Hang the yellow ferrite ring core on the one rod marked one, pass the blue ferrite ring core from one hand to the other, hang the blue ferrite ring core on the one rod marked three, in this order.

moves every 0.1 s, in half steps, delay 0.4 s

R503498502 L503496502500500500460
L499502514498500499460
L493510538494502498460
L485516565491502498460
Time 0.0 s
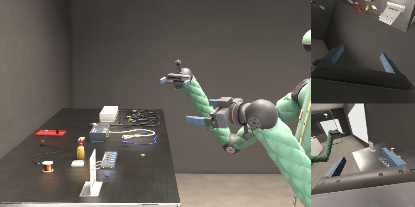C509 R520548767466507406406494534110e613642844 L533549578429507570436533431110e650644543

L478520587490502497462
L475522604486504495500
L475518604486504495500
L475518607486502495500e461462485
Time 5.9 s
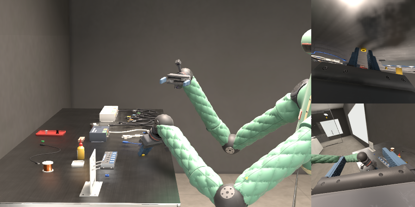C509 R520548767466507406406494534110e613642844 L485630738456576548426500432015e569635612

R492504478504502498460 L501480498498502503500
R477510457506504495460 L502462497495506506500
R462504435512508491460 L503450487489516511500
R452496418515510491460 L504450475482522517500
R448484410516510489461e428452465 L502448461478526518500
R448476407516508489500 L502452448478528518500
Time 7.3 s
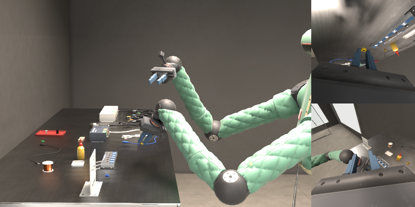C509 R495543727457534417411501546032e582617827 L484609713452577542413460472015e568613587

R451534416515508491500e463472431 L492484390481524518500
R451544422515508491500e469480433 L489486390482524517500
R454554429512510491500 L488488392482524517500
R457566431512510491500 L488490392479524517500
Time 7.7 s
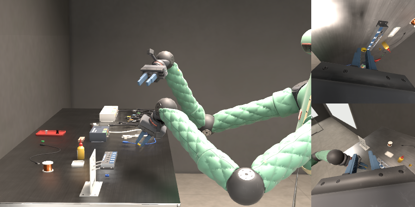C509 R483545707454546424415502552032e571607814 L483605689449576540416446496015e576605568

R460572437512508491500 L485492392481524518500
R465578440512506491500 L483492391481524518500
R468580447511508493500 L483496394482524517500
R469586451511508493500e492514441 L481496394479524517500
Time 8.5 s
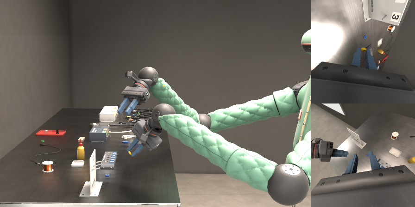C509 R465575678454564439421502562032e564605791 L475603642444574538438432540015e599593541

R478594466512508491500 L468504437477526520500
R479596468513508493500 L466506449477526520500
R482588474515510491500 L466508466481524518500
R485576481513510490500 L467506480483520515500
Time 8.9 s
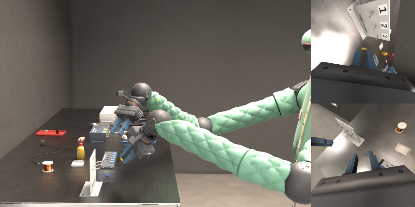C509 R459596669455572447425502566032e563608782 L469604623441571539458432561015e606590535

R490552487511506493500 L473504492489514511500
R495532494 L478502498
R500510497 L488500503499502502500
R502506501 L493496502
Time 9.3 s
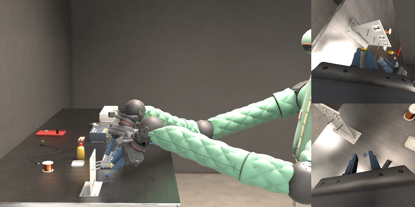C509 R454615663458580457429501571032e563609773 L461607614439569539479438576015e606590535

R502500501
L502496501
L502496501
hold
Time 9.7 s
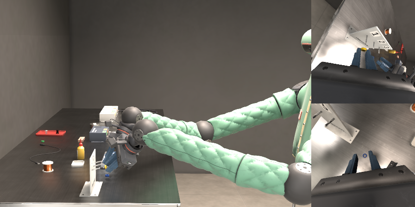C509 R453620662458581459430500571032e563609771 L457608614439568540483440578015e603591537

hold
hold
R503494502 L502496504
R505492504 L502496507
hold
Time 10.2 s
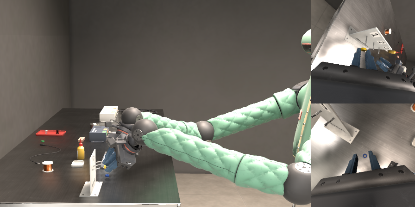C509 R453621662458581459430500571032e563609770 L457608614439568540483440578015e603591537

hold
hold
hold
R503496502
hold
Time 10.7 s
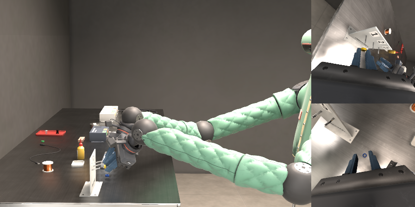C509 R453620662458581459430499571032e563609771 L457608615439568540483440578015e603591537

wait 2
R500504500 L496496502
R498514499500502500500 L490496503
R497522498 L488498503
R495526496498502499500 L486498502497500500500
R495524496e504512468 L484498501
R497518498 L484498501
R500512500 L483500502
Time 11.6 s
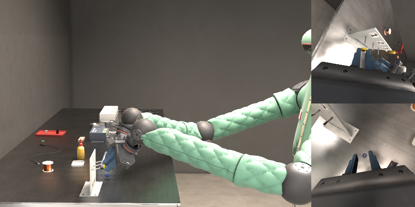C509 R453623662458581460430500572032e563610770 L456608615439568540483440578015e601591538

R502508501 L482502504
R502506501 L482504504
R500504500 L484504501
R501502498 L492502501
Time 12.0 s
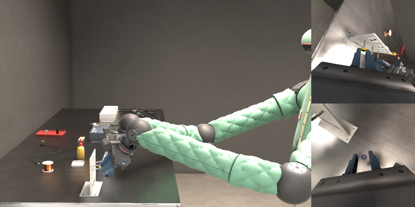C509 R451628661458581460431501572032e564612768 L452609615439569539483440579015e598592541

R503498500
hold
R503496502500500500468
hold
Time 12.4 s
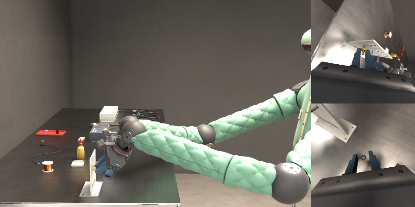C509 R451630660458581460431500572032e564613768 L448610615439569539483440579015e596593543

hold
hold
hold
hold
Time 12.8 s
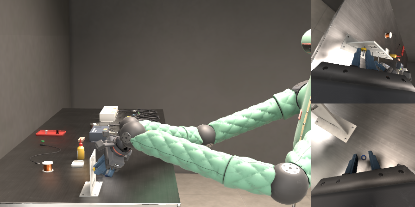C509 R451630660458581460431500572029e564613768 L448610615439569539483440579015e596593543

hold
hold
L502496501500500500517
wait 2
L503494502
R502488501498500499500 L516492502
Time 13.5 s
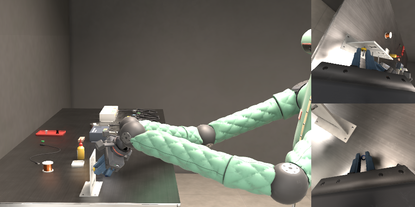C509 R451630660458582460431500572015e564613768 L447611615439569539483440579021e596593543

R502472501498500496500 L537486501
R506458499493500489500 L557476501499506507500
R511454499486500479500 L571466507497514518500
R517456498481500473500 L580458514493518525500
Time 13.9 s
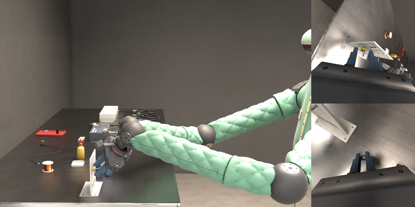C509 R451630660459582459431501572015e564613768 L448610615439569539483440578032e597593542

R522460494480502470500 L584450522491520528500
R528464494480502470500 L588452530491522528500
R533466490480500470500 L590456537492524529500
R541468486479500471500 L589468541492524529500
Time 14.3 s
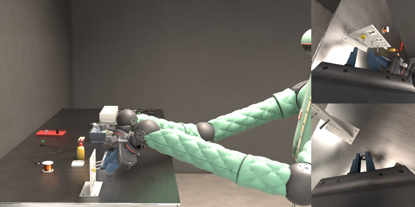C509 R453621660470582452432517572015e563609766 L462604616435563542496441581032e608590534

R545470484480502470500 L587482544491522531500
R548472484480500470500e506512469 L581500550491522531500
R550472481480500470500e509516469 L574516552492524529500
R552476482480500470500e511520473 L559528548492524529500
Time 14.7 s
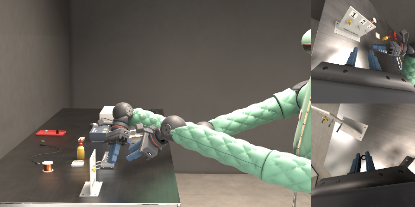C509 R459615657488579440439542568015e563609763 L481596623430551550522449583032e623585525

R553474483480500470500e512524474 L543536546492522529500
R553474480480500470500 L527534541491520528500
R553476480480502470500 L510524533492518527500
R551474484479502471500 L496510525495514519500
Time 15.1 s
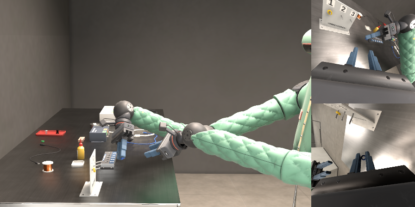C509 R470609653504571430452563561015e565614760 L496599633429539559545462580032e633582520

R549474485479500471500 L488500521497508510500
R540474488483500477500 L489494517499504504500
R527480491488500483500 L495494514
R516486495493500489500
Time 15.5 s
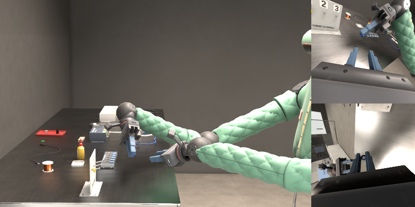C509 R480605649517557420469580551015e569622757 L498605639431529566561476575032e632586521

R508494499 L502496504
hold
hold
L488496516
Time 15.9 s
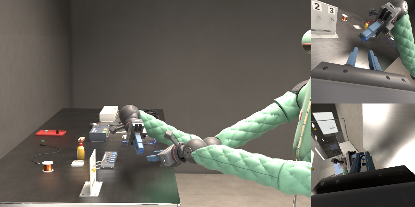C509 R486601646525547415480588543015e571626755 L496605642431528567563477574032e630587522

L474496528498500499500
L470496532
L475492526
L481490518
L489488514500498500500
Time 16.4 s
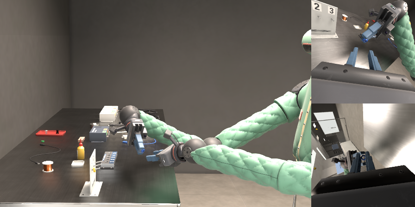C509 R487601647525547415481588543015e571626755 L494605643431528567563477574032e626590524

hold
hold
hold
L502496504499500502468
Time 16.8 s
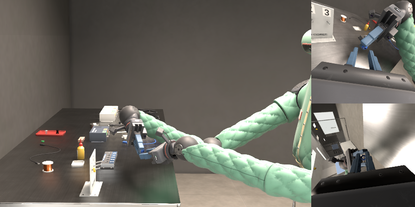C509 R486601646525547415481588543015e571626755 L488604648431529567563477574032e621593528

hold
L502496504500500500500
hold
L503496502
hold
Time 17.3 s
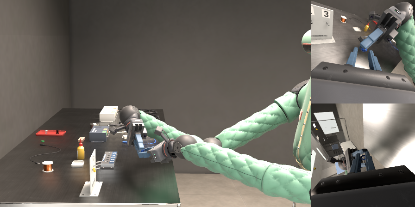C509 R486601647525547415481588543015e571626755 L488603648431529566563478575021e620594528

hold
R503496502500500500517
hold
hold
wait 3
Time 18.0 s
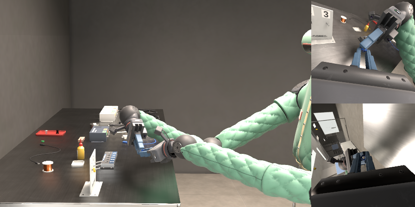C509 R486601646525547415481588543015e571626755 L488603648431529567563477575015e620594528

R495492506 L510500497498498499500
R481484515500500503500 L524508488500496497500
R471474528507498511500 L527504481500492490500
R467468540514498521500e473444509 L517490478500484477500
R465462552516500528500 L497476480498478470500
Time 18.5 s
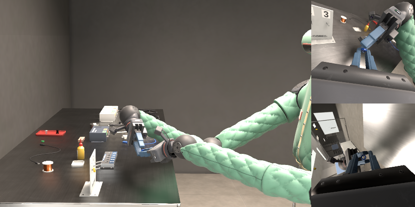C509 R486601647525547415481588543032e571626755 L488603648431529566562477575015e621594528

R466460560520500530500 L478468483499476469500
R470460562521498529500 L459470484499476469500
R472458559518498529500 L448476482499474469500
R476464550516500525500 L438488482499474469500
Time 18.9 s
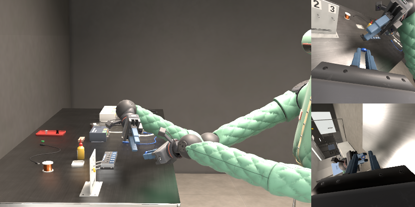C509 R479596653520555419471583548032e566617759 L491603644429537560553471580015e623591526

R485474536512500517500 L430502486498476470500
R493484522505500509500 L429516488498476470500
R498492509502500504500 L429530491499474469500
R502494504 L435534493498476470500
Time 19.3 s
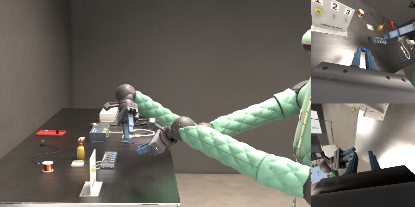C509 R472588665507568427455567558032e562607769 L482599640430554547529461588015e611593533

L447528497498478473500
L460518499499482479500
L472508501499490489500
L482502501498496496500
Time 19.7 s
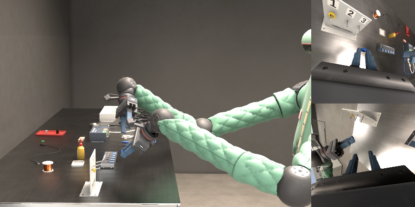C509 R470586669503572430451562561032e561605771 L466604637437570535504458591015e596595544

L489500501
hold
hold
L502496501
